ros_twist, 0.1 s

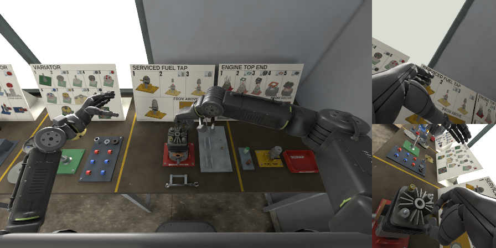R 479 8 186, 0 0 -100, 42 91 0, 0, tips 14 32 91, 17 49 92, 6 37 59, -8 34 53, -17 34 48. L 504 255 299, 38 -90 -22, -92 -35 -17, 81, tips 13 10 103, 18 -89 104, 3 -89 105, -11 -90 102, -24 -88 86. Base. Head 0 53. Camera 128 1 676, 60 0 -80, 0 -100 0

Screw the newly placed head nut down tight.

right_twist: {linear: {x: 0.000, y: 0.000, z: 0.000}, angular: {x: 0.00, y: 0.00, z: 0.00}}
right_gripper: {position: 0.000}
right_thumb: {thumb_x: -0.013, thumb_y: -0.056, thumb_z: 0.020}
right_index: {index_x: -0.011, index_y: 0.056, index_z: 0.015}
right_middle: {middle_x: 0.000, middle_y: 0.000, middle_z: 0.000}
right_ring: {ring_x: 0.000, ring_y: 0.000, ring_z: 0.000}
right_little: {little_x: 0.000, little_y: 0.000, little_z: 0.000}
left_twist: {linear: {x: 0.000, y: 0.000, z: 0.000}, angular: {x: 0.00, y: 0.00, z: 0.00}}
left_gripper: {position: 0.081}
left_thumb: {thumb_x: 0.000, thumb_y: 0.000, thumb_z: 0.000}
left_index: {index_x: 0.000, index_y: 0.000, index_z: 0.000}
left_middle: {middle_x: 0.000, middle_y: 0.000, middle_z: 0.000}
left_ring: {ring_x: 0.000, ring_y: 0.000, ring_z: 0.000}
left_little: {little_x: 0.000, little_y: 0.000, little_z: 0.000}
cmd_vel: {linear: {x: 0.000, y: 0.000}, angular: {z: 0.00}}
head: {pan: 0.00, tilt: 0.00}
